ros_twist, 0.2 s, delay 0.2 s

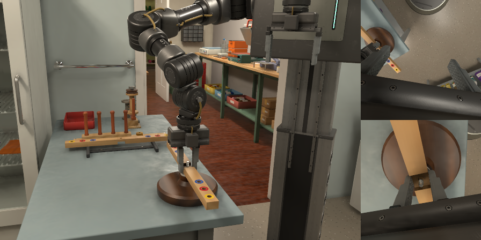R 470 -228 902, 0 0 -100, -70 72 0, 30. L 317 0 1215, 0 0 -100, 0 100 0, 110. Base. Camera 1265 197 1300, -84 -48 -27, -50 87 1

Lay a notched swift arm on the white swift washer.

right_twist: {linear: {x: 0.002, y: 0.004, z: -0.005}, angular: {x: 0.00, y: 0.00, z: 0.00}}
right_gripper: {position: 0.042}
left_twist: {linear: {x: 0.000, y: 0.000, z: 0.000}, angular: {x: 0.00, y: 0.00, z: 0.00}}
left_gripper: {position: 0.110}
cmd_vel: {linear: {x: 0.000, y: 0.000}, angular: {z: 0.00}}
